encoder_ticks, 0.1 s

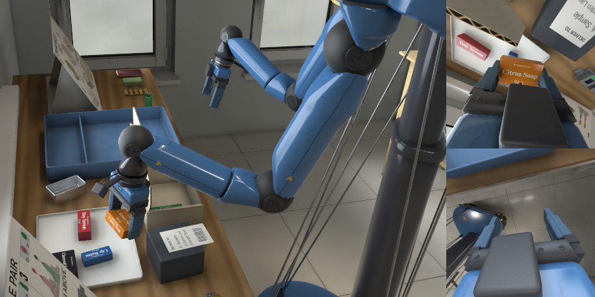R joints 29 15 101 14 -107 -54, 505 -397 141, 22 13 -97, 50 -87 0, 94. L joints 11 12 102 0 -106 -137, 525 300 124, 15 3 -99, -80 60 -10, 79. Torso joints 680. Base. Camera 109 1205 925, 18 -84 -51, -97 -24 7
2383,2214,3198,2202,826,1430,94,2170,2189,3206,2048,845,487,79,680,0,0,2048

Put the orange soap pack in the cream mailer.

2383,2214,3197,2202,827,1430,94,2185,2066,3362,2005,897,646,73,680,0,0,2048
